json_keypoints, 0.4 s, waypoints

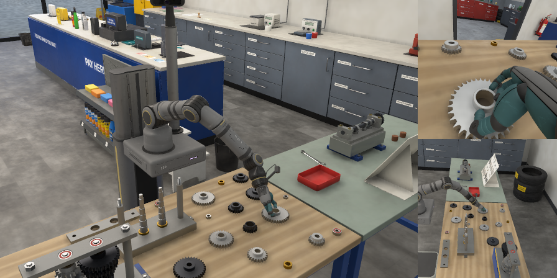R 642 181 833, 40 34 -85, 65 -76 0, 26, tips 13 12 91, 13 66 91, 5 36 60. Base. Camera 1540 -784 1733, -74 53 -41, 58 81 0
{"arm": {"points": [593.6, 140.2, 934.8, 627.2, 198.6, 832.9, 657.2, 163.2, 833.0], "thumb": [13.4, 12.2, 90.6], "index": [13.2, 66.0, 91.0], "middle": [5.1, 36.4, 60.3]}, "base": [0.0, 0.0, 0.000]}

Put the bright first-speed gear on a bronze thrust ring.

{"arm": {"points": [595.2, 143.5, 929.4, 630.7, 199.5, 827.5, 656.0, 169.8, 827.4], "thumb": [13.4, 17.2, 90.5], "index": [13.2, 61.0, 92.0], "middle": [5.0, 36.5, 62.7]}}
